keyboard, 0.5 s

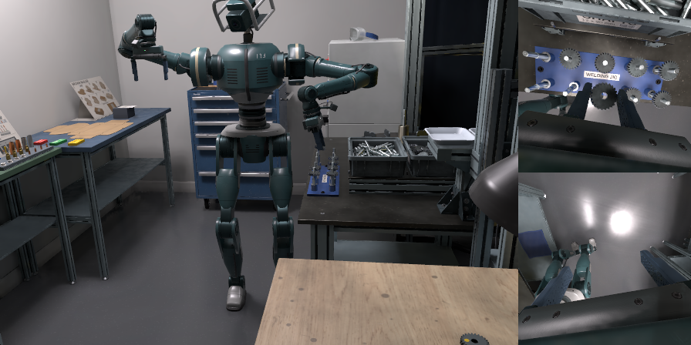R -438 183 1879, 0 100 0, -100 0 6, 110. L 224 462 1773, 24 97 -6, -28 1 -96, 41. Base. Camera 1410, -1 30 95, 100 4 0

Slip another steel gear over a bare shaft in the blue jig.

L> a7 f21 w1 x10
